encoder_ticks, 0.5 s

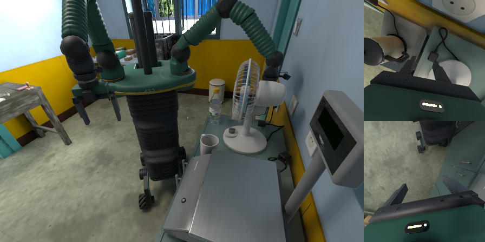R joints -3 16 0 113 0 52 2, 444 -179 230, 0 0 -100, 0 100 0, 110. L joints 55 42 4 95 -10 43 -153, 340 583 107, -5 5 -100, 94 -32 -6, 54. Torso joints 667. Base. Camera 1029 60 583, -81 10 -57, 16 99 -5
2019,2225,2047,3330,2050,2637,2075,110,2674,2529,2098,3128,1930,2533,305,54,667,0,0,2048

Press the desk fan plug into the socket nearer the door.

2019,2225,2046,3331,2049,2637,2075,110,2707,2587,2156,3070,1938,2541,209,54,667,0,0,2048
